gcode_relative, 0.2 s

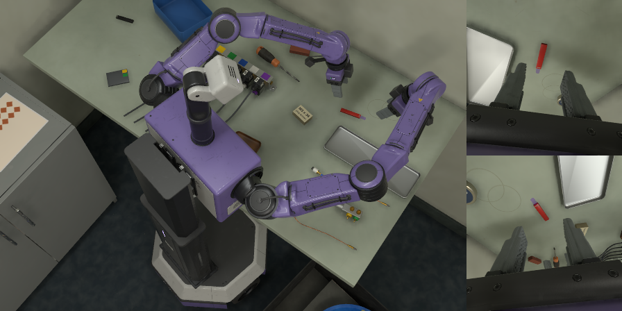R 594 -251 165, -12 38 -92, -99 -14 7, 52. L 559 -86 135, 10 -23 -97, 89 45 -1, 49. Base. Camera -335 -621 1714, 26 33 -90, 75 -66 -2

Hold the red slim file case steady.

T1 G91 G1 X12.5 Y14.7 Z-15.5 A1.6 B-1.7 C7.8 S48.6
T2 G91 G1 X5.1 Y-9.6 Z-26.1 A0.2 B-0.1 C-0.5 S49.0
